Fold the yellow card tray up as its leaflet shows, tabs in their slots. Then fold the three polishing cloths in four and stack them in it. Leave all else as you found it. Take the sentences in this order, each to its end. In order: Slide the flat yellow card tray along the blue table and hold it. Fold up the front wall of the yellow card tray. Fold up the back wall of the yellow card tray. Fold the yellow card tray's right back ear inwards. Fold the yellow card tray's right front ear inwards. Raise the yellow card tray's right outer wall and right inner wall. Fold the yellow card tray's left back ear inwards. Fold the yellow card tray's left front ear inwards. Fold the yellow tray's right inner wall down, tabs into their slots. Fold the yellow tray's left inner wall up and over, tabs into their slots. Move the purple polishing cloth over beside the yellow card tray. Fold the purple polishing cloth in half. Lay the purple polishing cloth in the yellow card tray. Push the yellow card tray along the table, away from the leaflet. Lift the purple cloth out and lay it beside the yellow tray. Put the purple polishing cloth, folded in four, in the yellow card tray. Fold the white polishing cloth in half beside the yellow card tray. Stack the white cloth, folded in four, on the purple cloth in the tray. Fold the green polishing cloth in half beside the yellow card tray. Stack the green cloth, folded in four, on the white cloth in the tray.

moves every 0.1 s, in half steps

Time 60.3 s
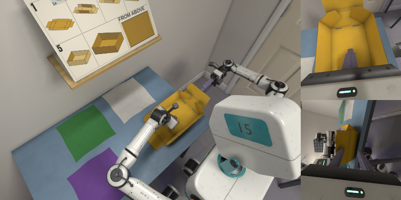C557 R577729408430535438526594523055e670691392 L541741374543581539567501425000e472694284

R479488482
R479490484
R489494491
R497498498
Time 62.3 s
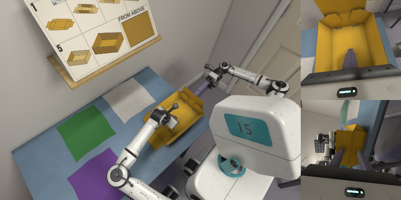C557 R568725399429534438525594522055e670690392 L541741374543581539567501425000e472694284

R490502494
R492502495
R492502495
R491502492
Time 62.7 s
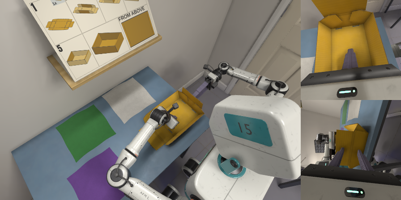C557 R566725398429534438525594522055e670692392 L541741374543581539567501425000e472694284

R491502492
R491502492
R490502494
R492504495
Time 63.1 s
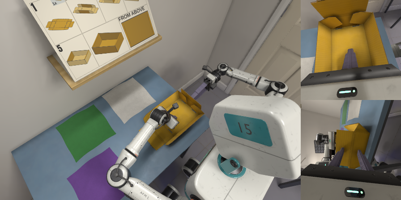C557 R564726396429534438525594522055e670693392 L541741374543581539567501425000e472694284

R495504497501500498500
R497506498503500495500
R497506498508500491500
R497506498510500488500
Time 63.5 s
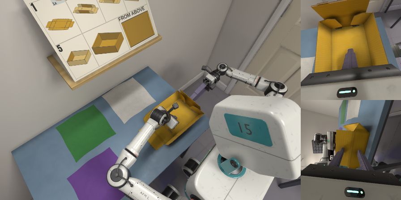C557 R564726396430538439528593525055e670693392 L541741374543581539567501425000e472694284

R497504498512500484500
R496504495515500481500
R494506494517500480500
R496506495517498480500
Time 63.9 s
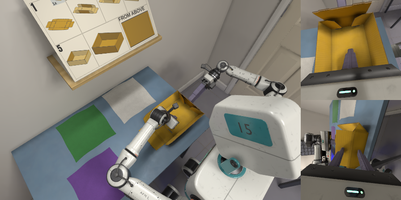C557 R563726395436553445540585535055e669694392 L541741374543581539567501425000e472694284

R495506497514498483500
R495506497508500491500
hold
hold
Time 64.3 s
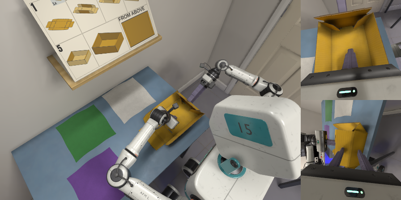C557 R562727395441562449546579541055e667698394 L541741374543581539567501425000e472694284

R500504500496500502500
R500504500492500505500
R502504501490498508500
R502504501488498511500
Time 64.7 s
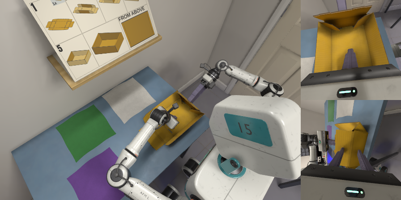C557 R563727395438557446543582537055e668697393 L541741374543581539567501425000e472694284

R503504502487500513500
R503502502486500515500
R503502502485500516500
R503500502485500516508
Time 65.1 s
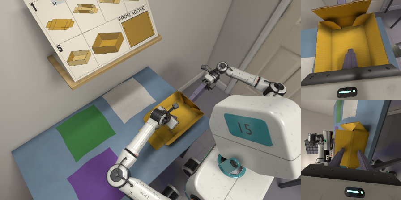C557 R563727395432543440532590528055e670695392 L541741374543581539567501425000e472694284

R502496504486500515500
R501492503486500515517
R502492501489500514500
R502492501490500512519
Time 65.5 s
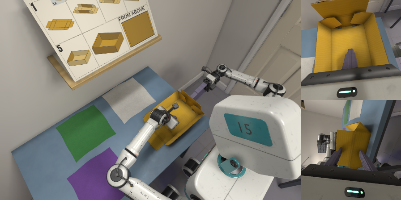C557 R564725396428528436521596518072e670696392 L541741374543581539567501425000e472694284

R500490500492500509500
R499490502493500507500
hold
hold
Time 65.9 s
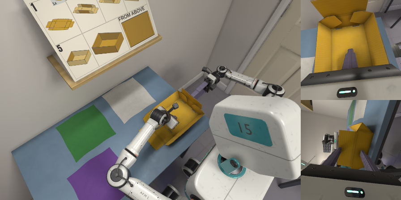C557 R564723396427521435516598513080e670699391 L541741374543581539567501425000e472694284

hold
hold
hold
R498500499501500498500
R498500499503500495500
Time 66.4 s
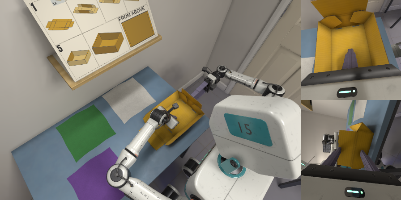C557 R564723396427522435517598514080e670698391 L541741374543581539567501425000e472694284

R497498498507500493500
R495500497512502489500
R495502497513502487500
R493504496512500484500
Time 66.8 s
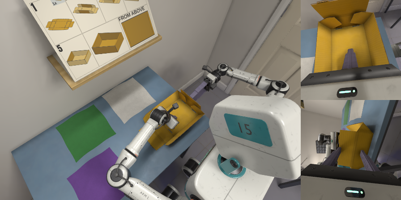C557 R563723395429534438525594522080e670691392 L541741374543581539567501425000e472694284

R493504496514500483500
R495504497514500483500
R495506497514498483500
R495506497514498485500
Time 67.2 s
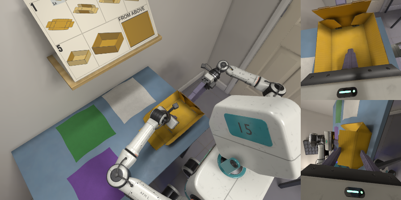C557 R562724394435549442537587532080e669696392 L541741374543581539567501425000e472694284

R493508496514500485497
R495508497512500484500
R495508497512500484500
R495510497514500483500
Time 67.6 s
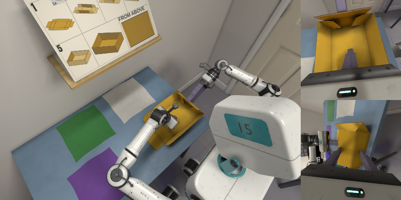C557 R561725393441562448547579540077e666700394 L541741374543581539567501425000e472694284

R497510498515500484500
R497510498515498484500
R497510498514498483496
R497510498514500483500 L497516501
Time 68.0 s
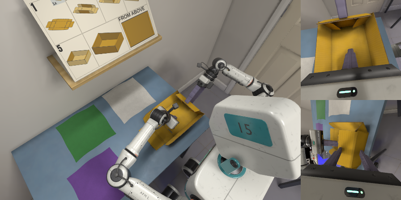C557 R560726393449574456556567549073e660704397 L541741374543581539567501425000e472694284

R497510498515500484500
R497510498514500483500
R498512499512500484496
R498512499511498486500
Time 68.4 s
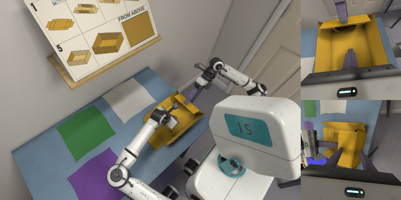C557 R560727392458583464563555555070e653706400 L541741374543581539567501425000e472694284

R500512500510498488500
R500512500508500488500
R502510501505500492500
hold
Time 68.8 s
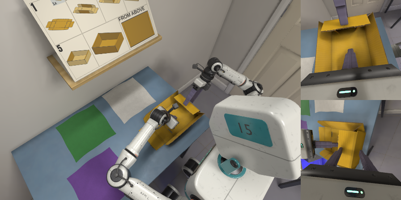C557 R560727392463587468566549557070e649706402 L541741374543581539567501425000e472694284

hold
L491496499497500501500
L483490496498500499500
L478478498502500497500
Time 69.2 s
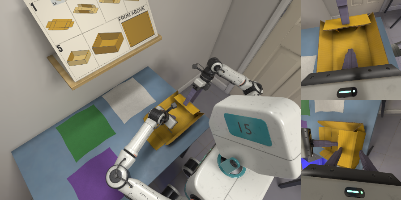C557 R560728392463587468566549557070e649706402 L539739373544581539567500425000e471694283

L476470497503502495500
L468464498504502493500
L465464499507500493500
L461466501508500491500
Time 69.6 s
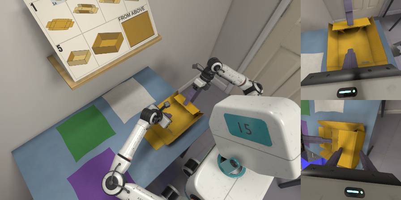C557 R560728392463587468566549557070e649706402 L532732373548577542566500425000e469694278

L458468502509500489500
L454470502509500489500
L453472503509500489500
L454476506509500489500
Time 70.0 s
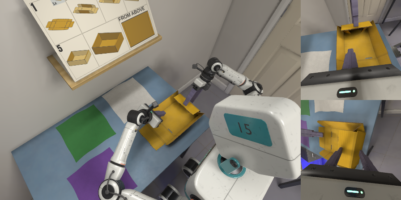C557 R560728392463587468566549557070e649706402 L521725373554569547566500425000e466696272

L452482505508500491500
L449488506506500490500
L448492507508500491500
L447498509508500491500
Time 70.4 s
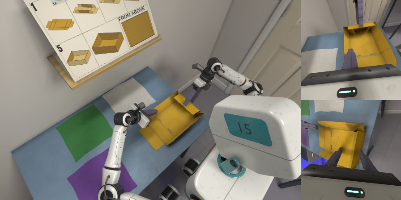C557 R560728392463587468566549557070e649706402 L510722375559562551566500425000e465700268

L447500509508500491500
L449502510509500489500
L450506508509500489500
L455514507508500491500
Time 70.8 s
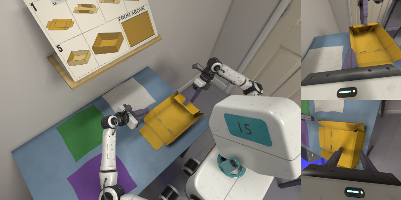C557 R560728392463587468566549557070e649706402 L499723376564554555566499425000e465704267

L461522509508498491500
L470530507508498491500
L476538504508500491500
L486538500506500494500
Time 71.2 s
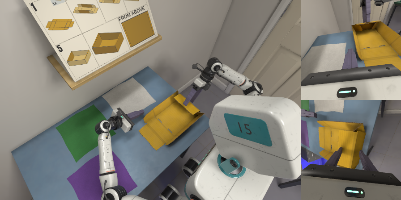C557 R560728392463587468566549557070e649706402 L493730377567546558566499425000e467710266

L493536496503500495500
L499532494
L500528496501500498500
L501516498
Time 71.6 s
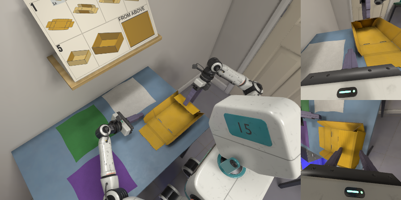C557 R560728392463587468566549557070e649706402 L492736376568543559566499425000e468715265

hold
hold
L505500496
L509500489
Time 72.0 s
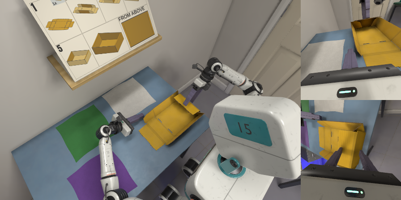C557 R560728392463587468566549557070e649706402 L493736375568544559566499425000e468715264

L512500484
L517500480501500498500
L519500477503500499500
L522500476
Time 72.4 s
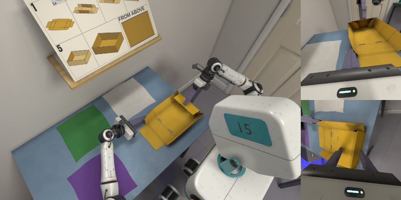C557 R560728392463587468566549557070e649706402 L497736371568543560566500425000e467717258

L523496479
L525496480
L528494482
L529492488
